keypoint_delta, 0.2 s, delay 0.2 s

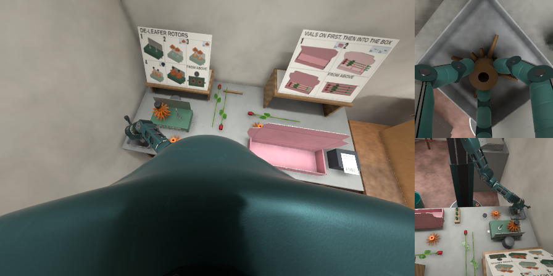R -431 816 348, -24 95 20, 97 22 11, 30, tips 0 -22 152, 20 11 152, -21 12 152. Base. Camera 863, 0 93 38, 100 0 0

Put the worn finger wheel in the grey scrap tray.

R501503499514502502485496498t500510496i483495492m518492491 B500500500
